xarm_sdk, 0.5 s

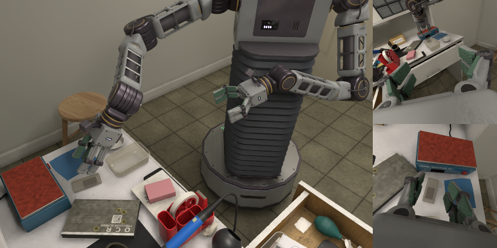R 709 -632 94, 34 -54 -77, -85 -53 0, 56. L 469 -230 139, 39 -87 -30, -91 -41 0, 104. Camera 1258 -293 707, -77 -6 -64, -8 100 0
right.set_servo_cartesian([709.0, -632.0, 93.6, 179.8, -39.9, -57.7])
right.set_gripper_position(425)
left.set_servo_cartesian([469.3, -229.6, 139.2, -179.9, -72.4, -66.0])
left.set_gripper_position(790)

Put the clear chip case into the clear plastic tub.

right.set_servo_cartesian([718.7, -643.6, 51.9, 179.8, -39.9, -57.7])
left.set_servo_cartesian([469.3, -229.6, 139.2, -179.7, -72.5, -66.2])
